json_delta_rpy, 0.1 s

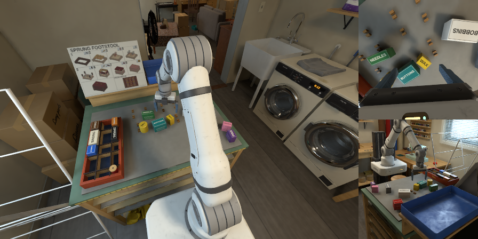R 622 12 126, 0 1 -100, -39 -92 -1, 110. Base. Camera 0 126 715, 65 -20 -73, -30 -95 0

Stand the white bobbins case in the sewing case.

{"arm": {"position": {"x": 2.8, "y": -24.0, "z": 0.4}, "rotation": {"roll": 0.1, "pitch": 0.0, "yaw": -1.6}}}
